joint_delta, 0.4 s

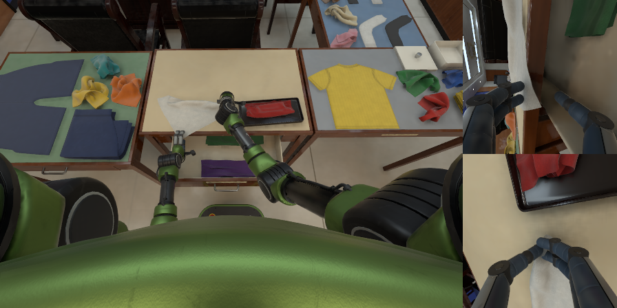R joints -29 19 66 -52 -34 -121, 674 20 820, 43 0 -90, -90 0 -43, 0, tips 0 -4 143, 12 4 144, -12 8 146. L joints 8 -16 91 5 -46 -10, 522 256 761, 94 0 -35, -35 0 -94, 47, tips 0 32 145, 12 -32 146, -12 -32 146. Torso joints 659. Base. Head 0 69. Camera 89 1 1638, 36 0 -93, 0 -100 0

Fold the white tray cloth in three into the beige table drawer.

R500500500500500500501t500506497i500496498m500492496 L499497514498489503489t500495500i500506500m500506500 B500500500
